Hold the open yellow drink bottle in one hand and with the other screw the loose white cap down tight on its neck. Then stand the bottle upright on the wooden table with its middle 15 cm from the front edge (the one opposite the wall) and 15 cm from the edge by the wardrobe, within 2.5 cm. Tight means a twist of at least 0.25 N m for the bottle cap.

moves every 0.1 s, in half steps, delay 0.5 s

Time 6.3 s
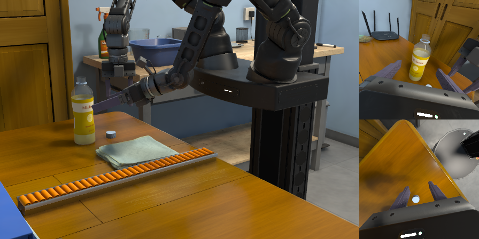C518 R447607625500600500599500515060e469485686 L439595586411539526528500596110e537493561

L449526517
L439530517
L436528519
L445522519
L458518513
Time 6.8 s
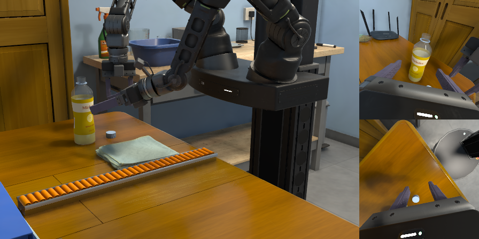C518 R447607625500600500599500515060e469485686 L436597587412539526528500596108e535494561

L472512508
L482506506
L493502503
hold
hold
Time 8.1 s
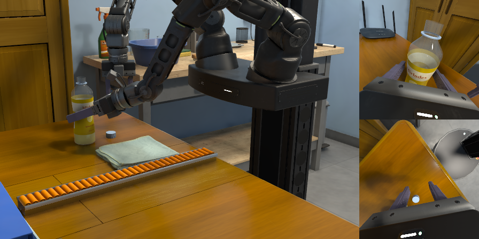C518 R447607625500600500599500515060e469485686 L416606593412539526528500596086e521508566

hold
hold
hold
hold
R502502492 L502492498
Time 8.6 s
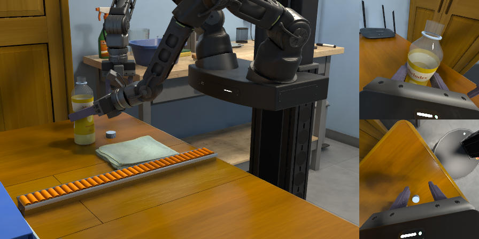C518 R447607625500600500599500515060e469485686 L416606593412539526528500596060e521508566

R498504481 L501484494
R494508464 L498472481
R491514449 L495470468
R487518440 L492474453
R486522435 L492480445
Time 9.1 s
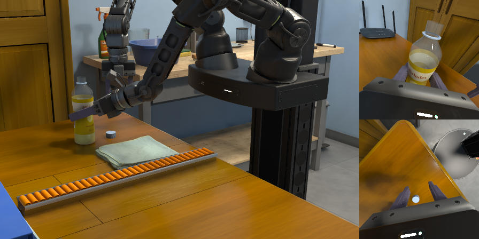C518 R447607624500600500599500515060e469485686 L416606593412539526528500596056e521508566

R488522442 L493486449
R491520457 L493492457
R496516472498500502500 L496494472
R499510485 L499496485
R499504494 L500496492
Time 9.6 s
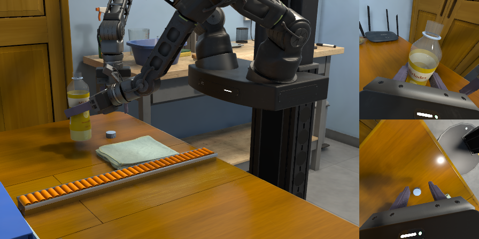C518 R444610614501600501599499515060e464491678 L414601586412539526528500596056e525506563

hold
hold
hold
hold
hold
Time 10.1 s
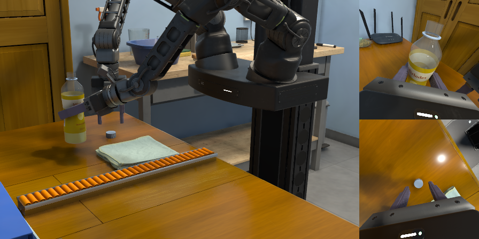C518 R442616603500600500599500515060e461498669 L412599576412539526528500596056e527507558

L503496503
hold
hold
hold
R502506502500500500490 L502498500
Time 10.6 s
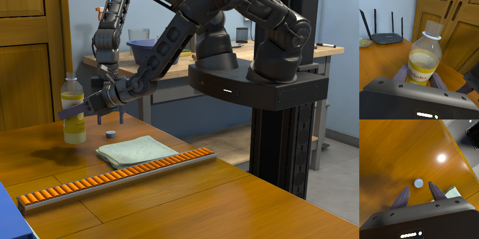C518 R441616603500600500599500515060e460498669 L412599575412539526528500596056e527508558

R500514502
R500526502
R502536502
R502536500
R502530500
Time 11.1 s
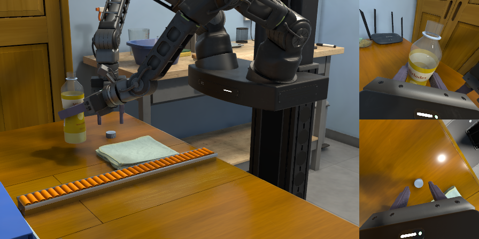C518 R441616603500600500599500515060e460498669 L412599576412539526528500596056e527507558

R502522500
R500514500
hold
hold
hold
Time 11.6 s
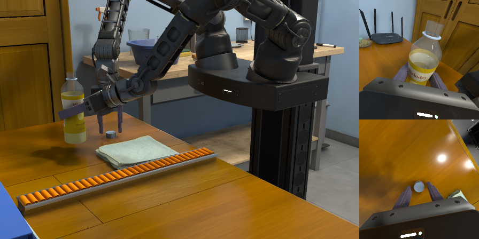C518 R441625603501600500599499515050e459502667 L412599576412539526528500596056e527507558

R502498500500500500460
R502498500500500500460
R502498500500500500460
hold
R502498500500500500460
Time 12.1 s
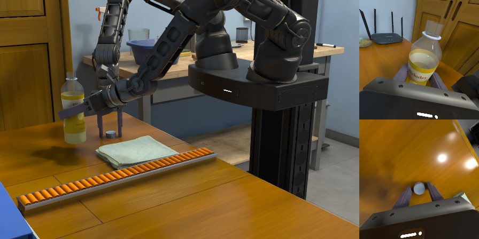C518 R441627603500600500599500515050e458505666 L412599576412539526528500596056e527507558

hold
hold
hold
hold
hold
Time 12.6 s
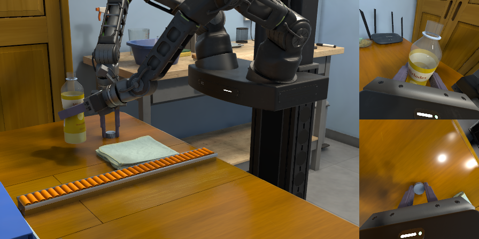C518 R441627603500600500599500515032e458505666 L412599576412539526528500596056e527507558

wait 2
R502486502500496502500
R502472502500492502500
R501454506500484500500
R498438510500474498500
R495424515500468500500e510472539
R493418521500464500500 L502496502
R492418527500462500500 L504496511
R492418529502462500500 L505498522
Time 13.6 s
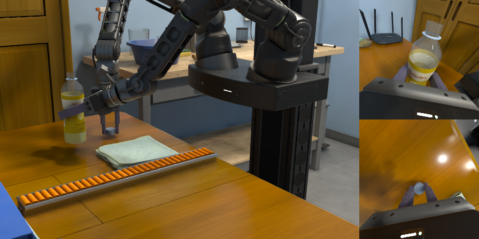C518 R441623603500600500598500519031e459503667 L412599576412539526528500596056e527507558

R489418530502462500500 L508500539
R489420532500462498500 L512500556
R488424536500462498500 L514498575
R486424538500462500500 L516500587
R485424542500462500500 L516502594
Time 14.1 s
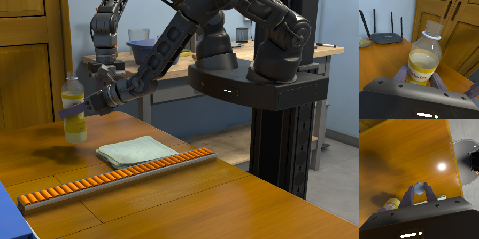C518 R439602609500600499587501550031e463493678 L413599577412539526528500596056e527507559

R484428546500462500500 L518502596
R481432549502462500500 L520500596
R480440553502464500500 L520500596e478490563
R483460549500470500500 L518502594
R487478540500474500500e510498521 L517502592
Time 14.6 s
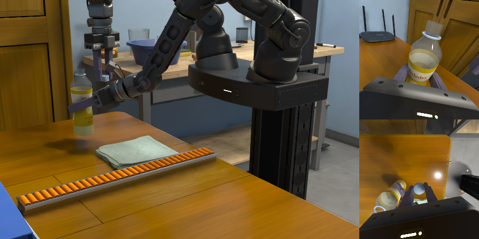C518 R435583617500600499566500575031e471484689 L415600594412539526528500596056e524504566

R493492523502474500500 L515500579
R498498508502470500500 L513498562
R502498498500474500500 L509498541
R503498497500480500500 L506498528
hold
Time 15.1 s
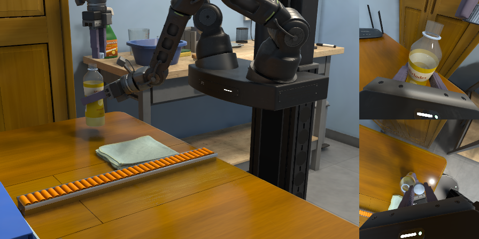C518 R429566632500600499535500594031e479478697 L420601623412539525528500596056e518501582

L503496503
hold
R504498501
hold
hold
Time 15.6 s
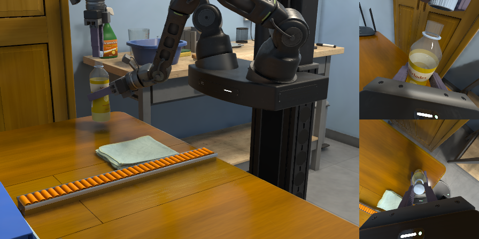C518 R428565634500600500513500599031e479479699 L422601636412539526528500596056e516501592

R504498499500498500500
hold
hold
hold
R502504500
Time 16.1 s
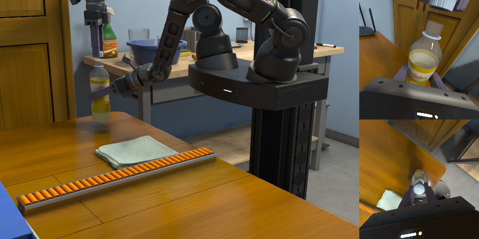C518 R428565634500600500513500599031e479478699 L422601636412539526528500596056e516501593

R502510502
R502510502 L502498498
R502508502
R502504500
hold
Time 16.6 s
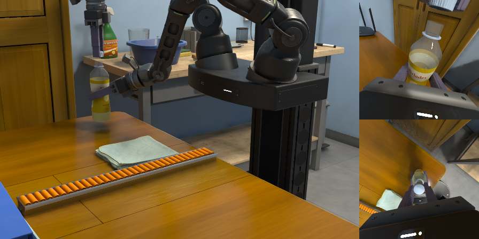C518 R428565634500600500512500599031e479479699 L422601636412539526528500596056e516501593

hold
hold
R504500499
R504504499
R502506500
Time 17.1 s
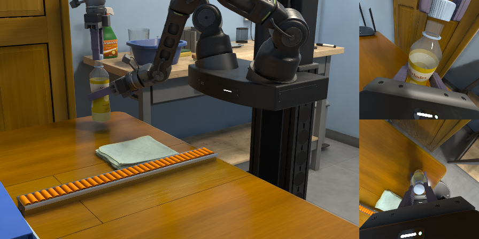C518 R428568634501600500512500599031e478479699 L422601636412539526528500596056e516501593

R502508500
R502508498
R502508498
R504508501
R504508501
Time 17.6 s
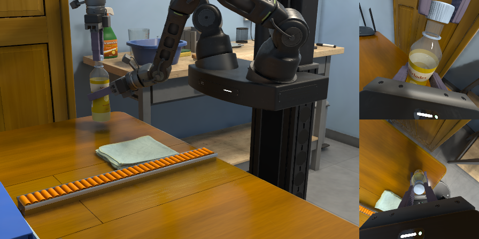C518 R428569634501600500512500599031e478479699 L422601636412539526528500596056e516501593

hold
hold
hold
R502500500500526500500
R502500498500554500500
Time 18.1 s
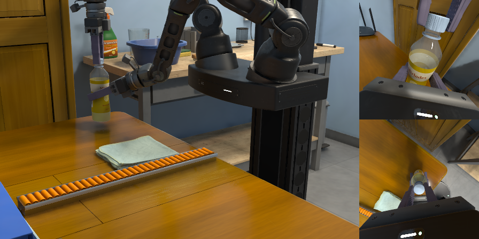C518 R428571634501600500512500599031e477480699 L422601636412539526528500596056e516501593

R502500498500578502500
R504500499500596502500
R504500501500606500500
R502500500500608500500
R502500500500608500500
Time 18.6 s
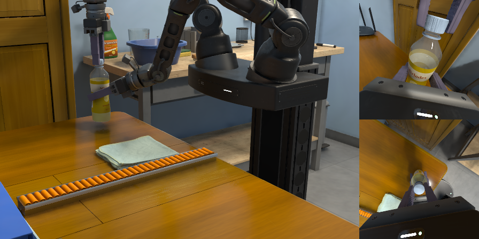C518 R428572634501600500526500597031e477480699 L422601636412539526528500596056e516501593

R502500500502608500500
R502500500502608500500
R502500500500606500500e499500496
R502500500500606500500
R502500500502608500500
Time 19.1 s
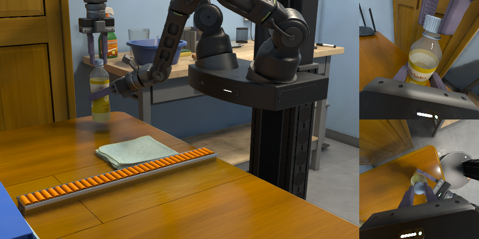C518 R428572634500600499593500536031e480477696 L422601636412539526528500596056e516501593

R502500498502608500500
R504500499502608500500
R504500501502608500500
R504502501500608500500
R502500500500608500500
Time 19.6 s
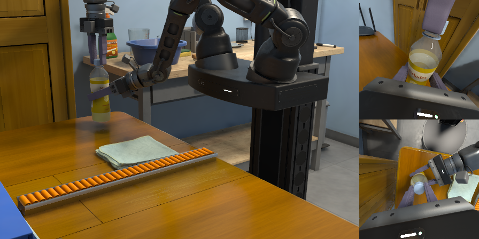C518 R428572634500600499585499448031e481476694 L422601636412539526528500596056e516501593

R502500500502608500500
R502500500502608500500
R504500501500606500500
R504500501500598500500e498502498
R504500501502588500500
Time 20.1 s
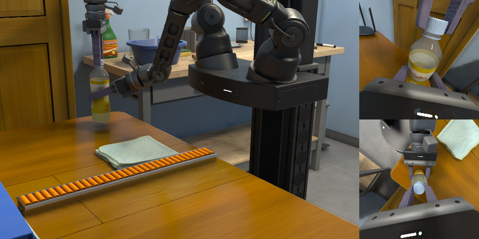C518 R428573634500600499488499401031e483474692 L422601636412539526528500596056e516501592

R502500500500578500500
R502500498500566500500
R504500499500556500500
R504500499500548500500
R504500501500542500500
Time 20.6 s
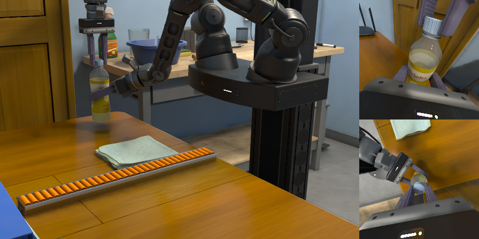C518 R428573634500600500415500447031e484474691 L422601636412539526528500596056e516501593

R502500500500538500500
R502500500500534500500
R502500498500532500500
R504500499500526498500 L502496498500494500504
R502498500500498500500 L502498500500500500500
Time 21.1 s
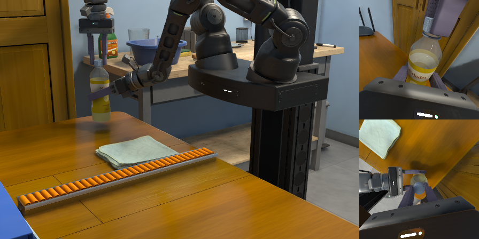C518 R428573634500600500400500507031e485473690 L422601636412539527529500596055e516501592

hold
R504498501 L504498501
hold
hold
R504498499500498500534
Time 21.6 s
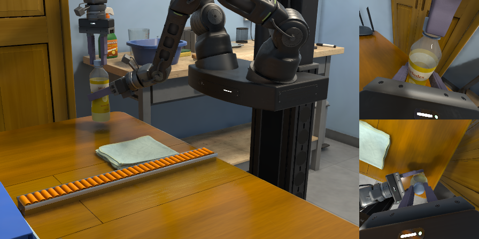C518 R428573634500600500405500530031e485473689 L422601636412539528530500595057e516501591

hold
hold
hold
hold
hold
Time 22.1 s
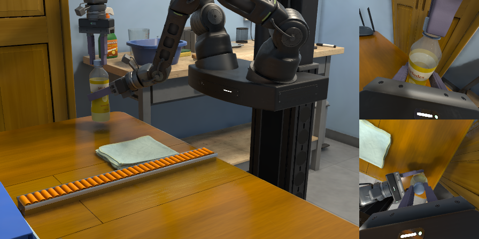C518 R428573634499600500404500527031e485473689 L422601636412539527529500596056e516501592

hold
hold
hold
hold
hold
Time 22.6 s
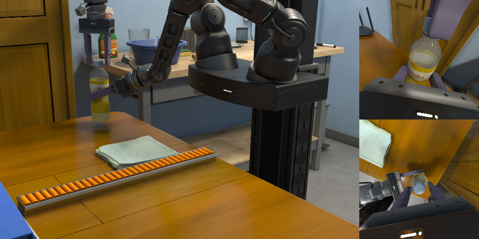C518 R428573634500600500404500526061e485473689 L422601636412539528530500595056e516501591

L504500499
L504504499
L502508500
L502512500
L502514498
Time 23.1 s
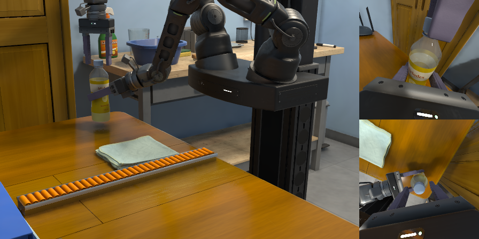C518 R428573634500600500403500526065e485473689 L422601636412539528530500595056e516501591

L502512498
L502508498
L502504498
hold
hold
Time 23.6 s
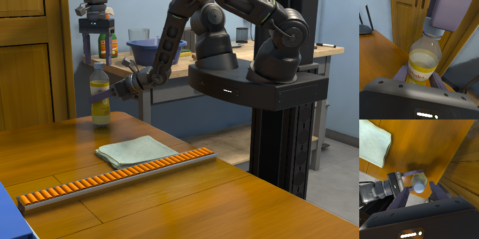C518 R428573634500600500403500526065e485473689 L422604636412539528530500595056e515503592

R502492500500500500540 L504502501500500500540
R504484501500500500540 L504502501500500500540
R510474502500500500540 L504502501500500500540
R517466506500500500540 L502500500500500500540
R533462516 L502496498500500500540
